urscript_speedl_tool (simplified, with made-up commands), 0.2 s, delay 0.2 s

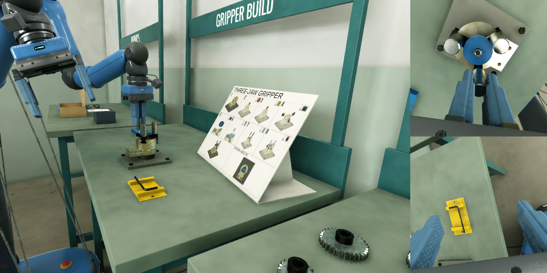R -284 66 511, 39 91 -15, -86 30 -42, 94. L -226 164 860, 0 100 0, -67 0 -74, 16. Base. Camera 305, 1 24 97, 100 -3 0

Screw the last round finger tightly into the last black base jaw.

right: speedl(in_tool([0.000, 0.000, 0.000, 0.00, 0.00, 0.00]), a=5)
right: rq_move(0)
left: speedl(in_tool([0.002, -0.005, 0.017, 0.00, 0.00, 0.00]), a=5)
left: rq_move(255)
set_base([0.000, 0.000, 0.00])
